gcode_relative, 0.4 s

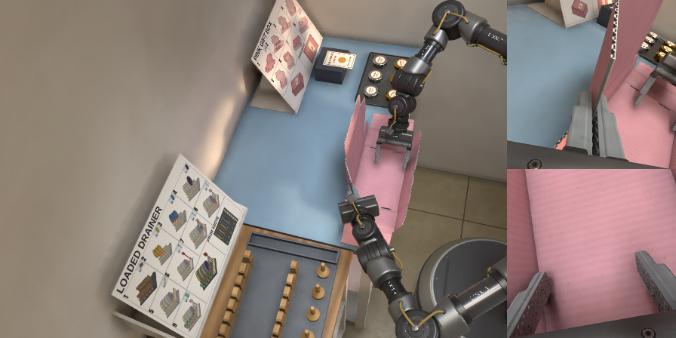R 482 -122 859, 1 57 -82, 100 -1 1, 84. L 578 88 986, 40 -86 -32, -89 -45 8, 2. Base. Camera 440 916 2382, 27 -49 -83, -94 -30 -13

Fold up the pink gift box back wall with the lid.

T2 G91 G1 X80.6 Y-2.9 Z-20.0 A-10.2 B25.8 C6.9 S0.0
